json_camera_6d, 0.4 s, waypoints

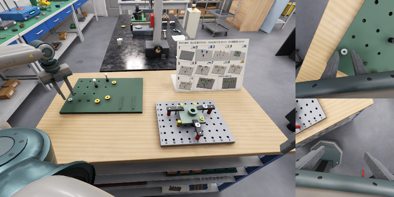R 430 157 338, 0 71 71, 86 36 -36, 128. L -439 -18 746, 1 71 71, 75 -47 46, 37. Base. Head 31 45. Camera 574, 0 -71 -71
{"right": {"position": [0.430, 0.157, 0.338], "rotation": [0.514, -0.606, 0.608, 0.858, 0.363, -0.363], "gripper": 0.128}, "left": {"position": [-0.439, -0.018, 0.746], "rotation": [-0.659, -0.528, 0.536, 0.752, -0.470, 0.463], "gripper": 0.037}, "base": [0.000, 0.000, 0.000], "head": [0.540, 0.784]}

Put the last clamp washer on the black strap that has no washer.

{"right": {"position": [0.430, 0.157, 0.338], "rotation": [0.514, -0.606, 0.608, 0.858, 0.364, -0.363], "gripper": 0.128}, "left": {"position": [-0.440, -0.012, 0.753], "rotation": [-0.666, -0.531, 0.524, 0.746, -0.472, 0.470], "gripper": 0.037}, "base": [0.000, 0.000, 0.000], "head": [0.539, 0.784]}
